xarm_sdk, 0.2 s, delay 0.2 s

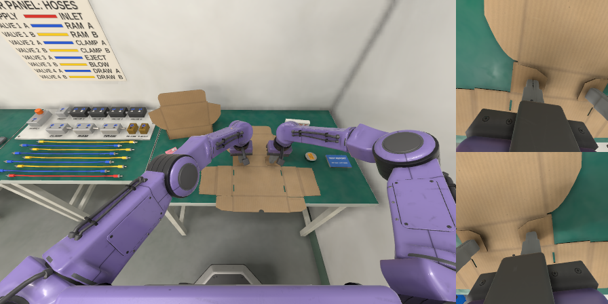R 609 -207 23, 11 9 -99, -1 -100 -9, 0. L 611 -65 22, 11 -9 -99, -1 -100 9, 0. Base. Head 0 52. Camera 124 0 699, 62 0 -79, 0 -100 0
right.set_servo_cartesian([609.3, -207.3, 22.5, -174.6, -6.3, -1.3])
right.set_gripper_position(0)
left.set_servo_cartesian([611.0, -64.9, 22.2, 174.8, -6.1, 0.0])
left.set_gripper_position(3)
base.move(0.0, 0.0, 0.0)
head.move(-0.1, 51.9)

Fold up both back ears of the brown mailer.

right.set_servo_cartesian([608.3, -230.0, 57.2, -172.5, -5.5, -1.4])
left.set_servo_cartesian([611.1, -41.9, 55.8, 172.8, -5.5, 0.2])
left.set_gripper_position(45)
head.move(-0.1, 51.8)
